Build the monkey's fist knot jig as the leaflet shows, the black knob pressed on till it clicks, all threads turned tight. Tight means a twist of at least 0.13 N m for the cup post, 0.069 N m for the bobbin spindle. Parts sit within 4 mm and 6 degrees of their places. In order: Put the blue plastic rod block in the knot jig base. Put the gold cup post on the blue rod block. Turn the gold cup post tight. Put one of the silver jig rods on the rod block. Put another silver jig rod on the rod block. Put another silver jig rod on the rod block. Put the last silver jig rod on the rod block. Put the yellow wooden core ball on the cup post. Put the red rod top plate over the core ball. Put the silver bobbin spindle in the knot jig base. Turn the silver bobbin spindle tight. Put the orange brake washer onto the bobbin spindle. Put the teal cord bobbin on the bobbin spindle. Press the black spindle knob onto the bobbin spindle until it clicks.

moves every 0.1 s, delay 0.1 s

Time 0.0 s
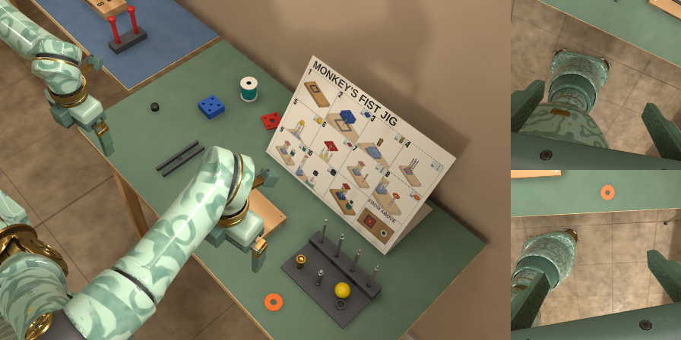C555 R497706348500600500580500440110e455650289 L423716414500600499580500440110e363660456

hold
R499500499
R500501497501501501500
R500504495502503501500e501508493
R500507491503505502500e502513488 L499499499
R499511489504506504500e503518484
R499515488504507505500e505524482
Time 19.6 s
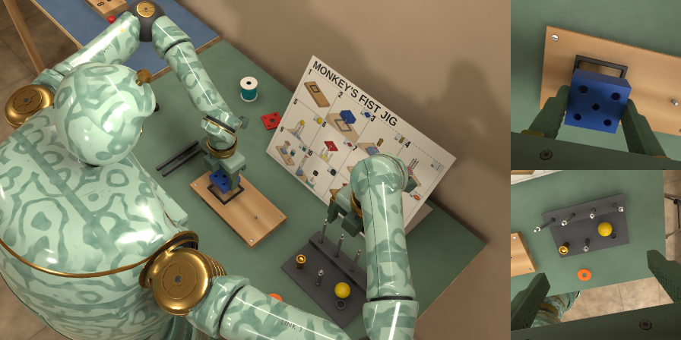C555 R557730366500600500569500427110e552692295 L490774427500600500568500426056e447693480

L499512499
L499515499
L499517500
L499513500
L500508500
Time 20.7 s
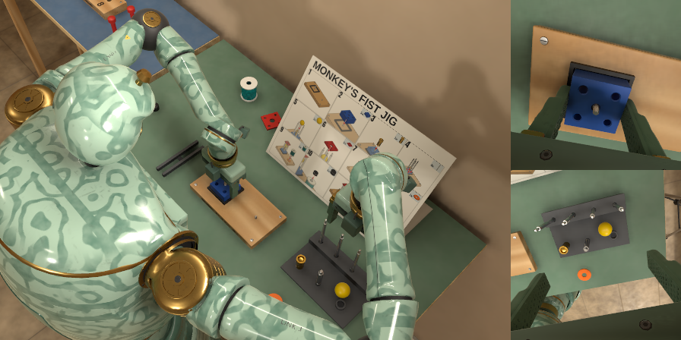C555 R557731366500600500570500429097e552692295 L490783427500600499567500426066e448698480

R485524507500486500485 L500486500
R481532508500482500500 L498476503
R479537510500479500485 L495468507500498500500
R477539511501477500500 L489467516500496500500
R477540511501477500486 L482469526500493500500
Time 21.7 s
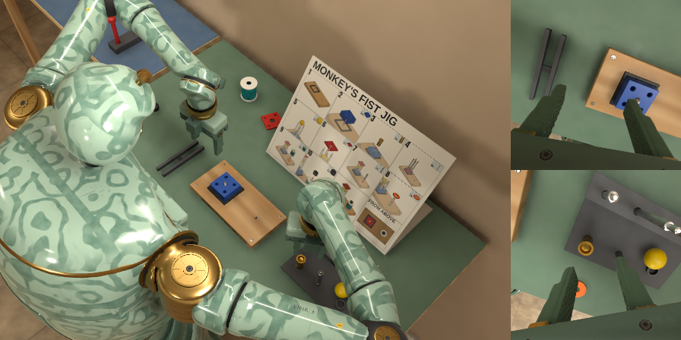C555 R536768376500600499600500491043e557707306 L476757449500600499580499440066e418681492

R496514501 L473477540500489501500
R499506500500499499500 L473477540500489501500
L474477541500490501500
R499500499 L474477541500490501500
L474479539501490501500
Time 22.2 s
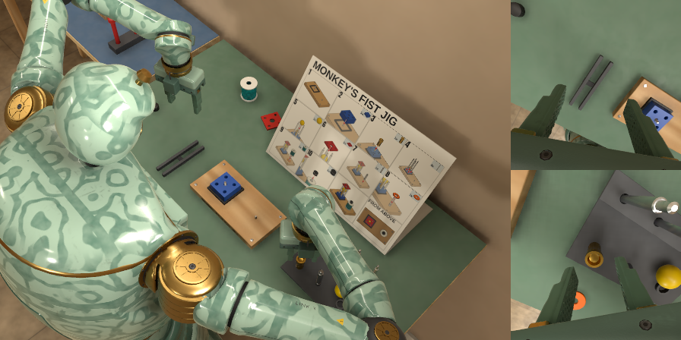C555 R535773376500600500600500496043e557709307 L462745470501600499590499456066e391679493

L477486534501491501500
L482495528501492501500
L489504518
L495509509500498501500
L498507503
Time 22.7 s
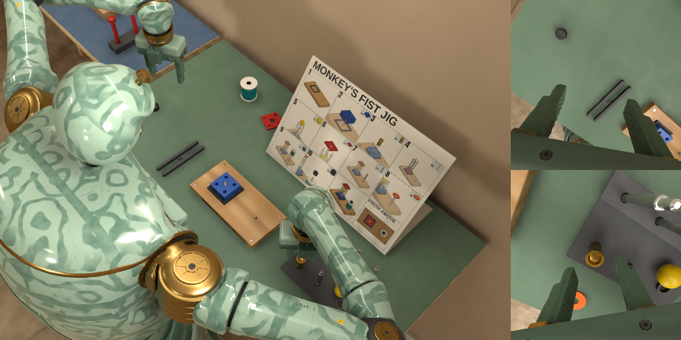C555 R535773376500600500600500496043e557709307 L453741484500600500595500468066e380681491

hold
R500499500 L499500500501500500500
hold
hold
R500505502
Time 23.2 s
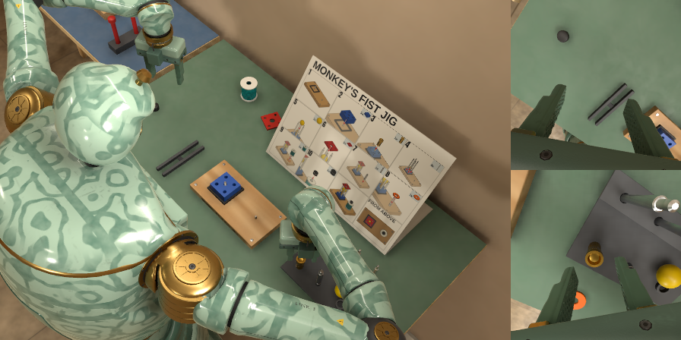C555 R535773376500600500600500496043e557709307 L452743485500600500595500468066e380682491

R500510503
R500516503
R500519501501500500500
R500516500
R500510500
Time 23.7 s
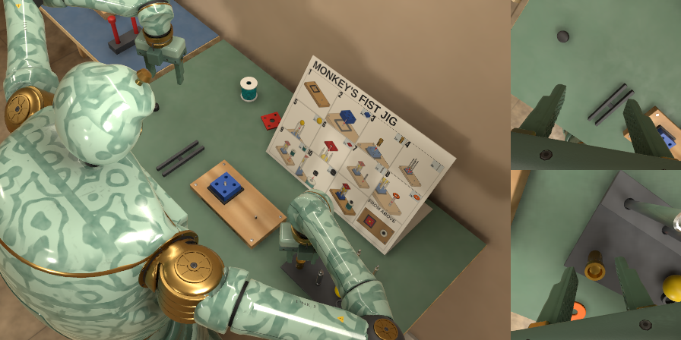C555 R535780377500600500600500496043e557713309 L452743485500600500595500468066e380682491

R499505500
hold
hold
R500499500500500500460 L500500499
R500499500500500500460
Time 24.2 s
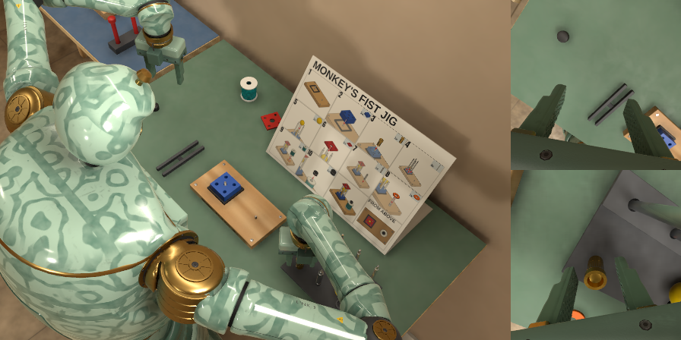C555 R535782378500600501600500496042e557714309 L452743485500600500595500468066e380682491

R500500500500500500471
hold
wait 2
R500493500
R499486500500499500500
R497477503500492500500
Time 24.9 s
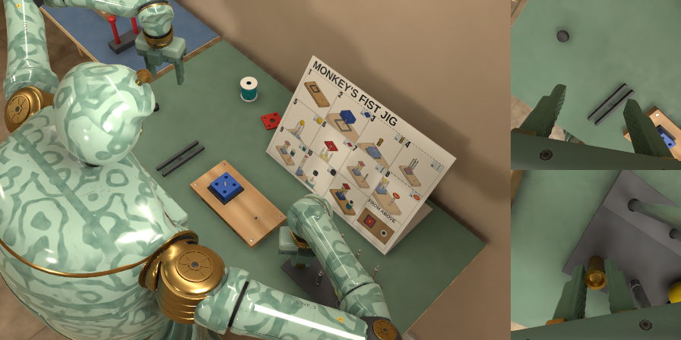C555 R535781378500600501600500497022e557712309 L453743485500600500595500468066e380682491

R494472507500484500500
R490478512500474501500
R486488515500466501500
R485494516500462500500
R485496516501461500500
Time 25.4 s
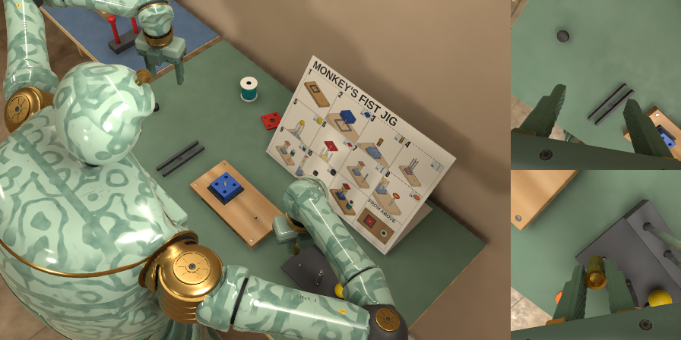C555 R530771383500600500592500539022e559710317 L452743485500600500595500468066e380682491

R485497517501461501500
R486497516501461501500
R486496516501462500500
R485496516501462500500
R485496517500461500500
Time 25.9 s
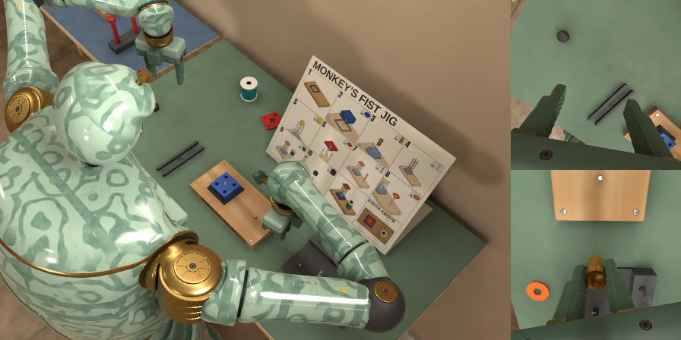C555 R522769392500600501542500591022e560713330 L453743485500600500595500468066e380682491

R485496516500461500500
R485496516501462501500
R485497516501462501500
R486497516501461500500
R486496516501461500500
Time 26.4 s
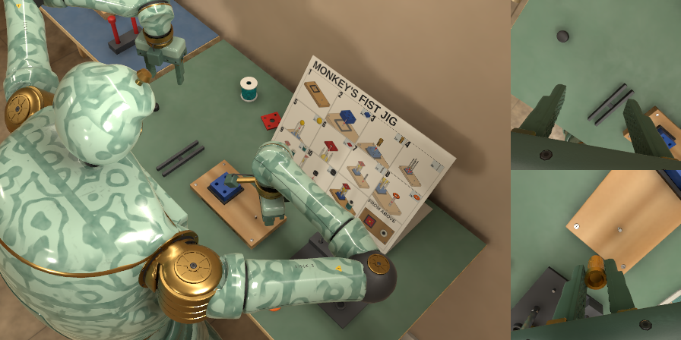C555 R514767400499600500471500596022e558716343 L452743485500600500595500468066e380682491

R485496516501461501500
R485497516501462501500
R485497516501462500500
R485496516501461500500e490511523
R485496516500461500500e489512522
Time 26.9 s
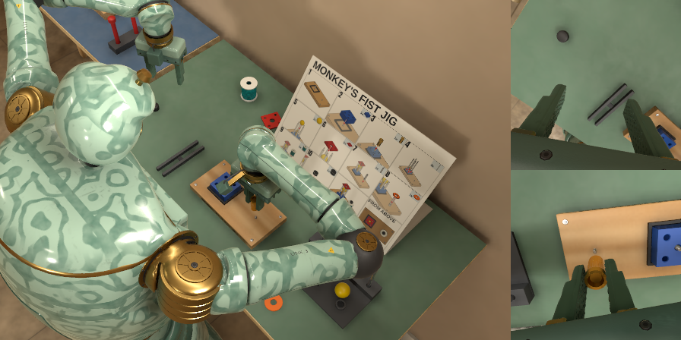C555 R506766409500600500415500552022e554720356 L452743485500600500595500468066e380682491

R486497516500461501500
R486496516501461501500
R485497516501461501500
R485497516501462500500
R485496516501462500500e485512520
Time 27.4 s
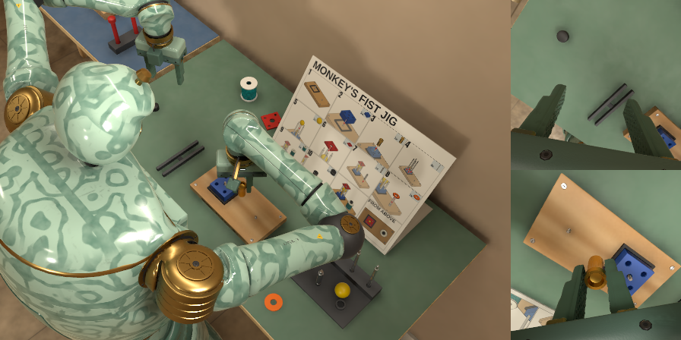C555 R498764418499600500402499481022e547725367 L452743485500600500595500468066e380681491

R485496516501461501500
R486498515501461501500
R487503514501464500500
R488509512501470500500e486510512
R492512508500481500500
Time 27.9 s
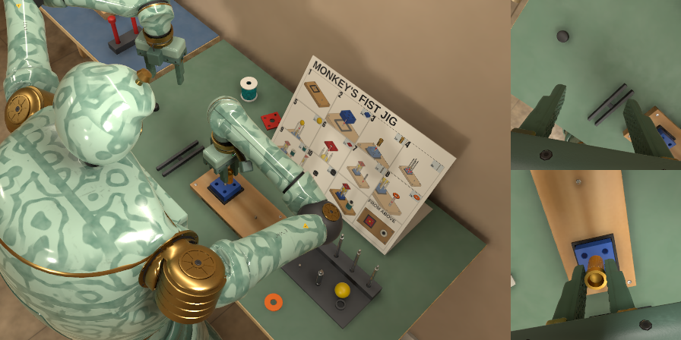C555 R490764426500600500436500423022e538731376 L452743485500600500595500468066e380682491

R497512503500491500500
R499508500
hold
hold
hold
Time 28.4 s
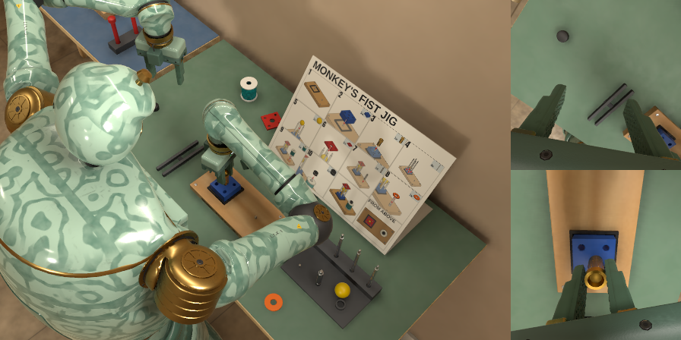C555 R489768427500600500447500415022e536734376 L452743485500600500595500468066e380682491

R500501501501500500500
R500503503502500500500
R500505502502500500500
R500506501
R499507500
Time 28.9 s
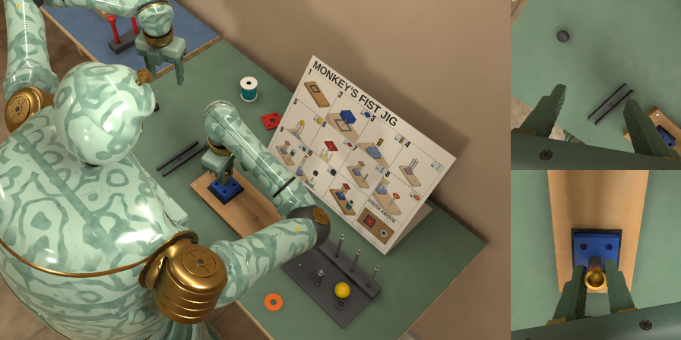C555 R489770429500600502447502415022e535737375 L452743485500600500595500468066e380682491

R499506500
hold
R500502500500502500500
R500502500500511500500
R500502500500523500500
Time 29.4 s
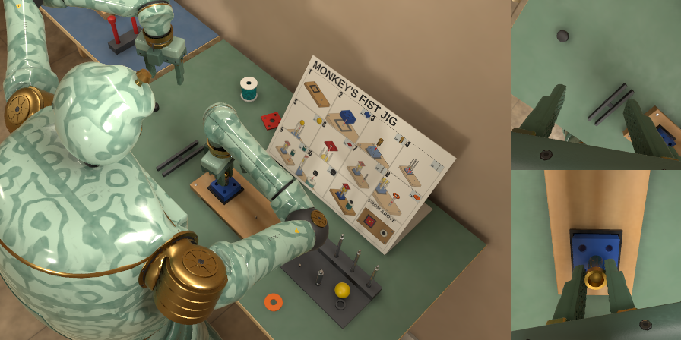C555 R488771429500600503441502419022e535738375 L452743485500600500595500468066e380682491

R501502500500538500500e505493499
R501502500500550500500
R501502500500555500500
R501501500499556500500e507485502
R501501500499556500500
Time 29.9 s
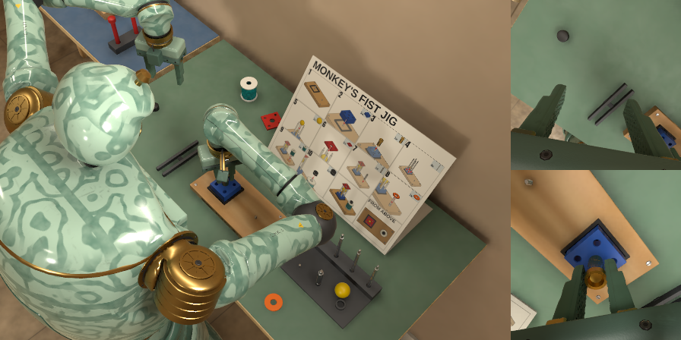C555 R488771429500600503400500493022e539731375 L452743485500600500595500468066e380682491

R501501500499556500500
R501501500500556500500e505484502
R501501500500556500500
R501501500499556500500
R501500500499556500500e503485503
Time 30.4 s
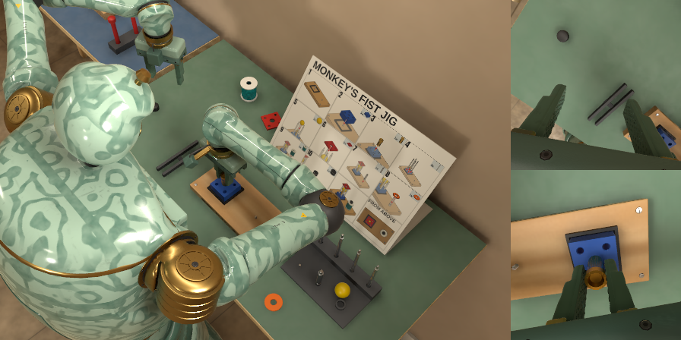C555 R488772428500600503442498582022e542722377 L452743485500600500595500468066e380681491

R501500500499556500500
R501500500499556500500
R500500501499556500500
R500500501499556500500e501485504
R500500501500556501500
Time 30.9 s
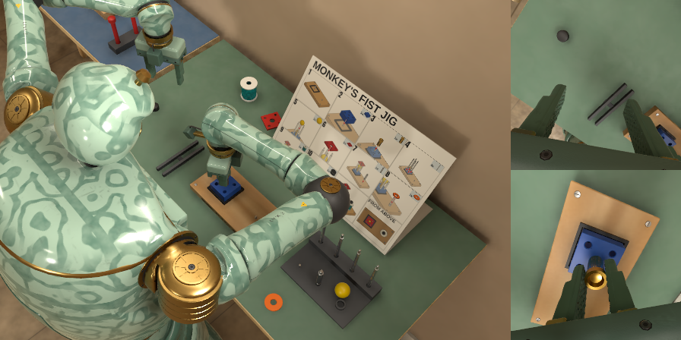C555 R488772428501600502540498591022e543713378 L452743485500600500595500468066e380681491

R500500501500556501500
R500499501500556501500
R500499501499556501500e499485503
R500499502499556501500
R500499502500556501500
